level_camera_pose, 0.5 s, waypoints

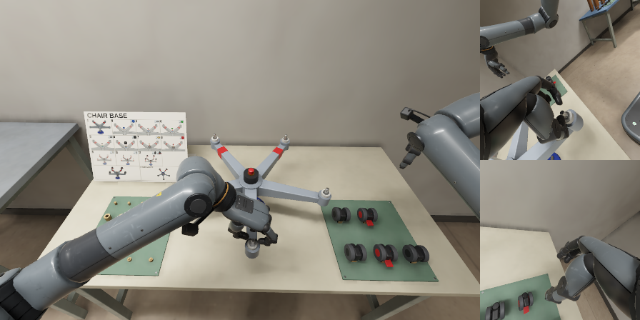R 479 405 452, -6 99 8, 70 -2 71, 69, tips 17 4 124, 27 89 125, 6 90 125, -13 40 66. L 35 493 249, 11 99 -2, -98 11 13, 11, tips 17 -26 108, 25 -63 109, 6 -44 67, -13 -42 60. Base. Head -10 43. Camera 716, 0 68 73, 100 0 0
R620601363494599508570498571069t500500500i500500500m500500500r500500500 L509623312511599498402511513011t500500500i500500500m500500500r500500500 B500500500 E500500

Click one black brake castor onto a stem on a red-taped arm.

R618623361492598519590499543063t500502500i500499500m500498500 L501618319511599498401511513011t501499500i500498500m500500508r500501507
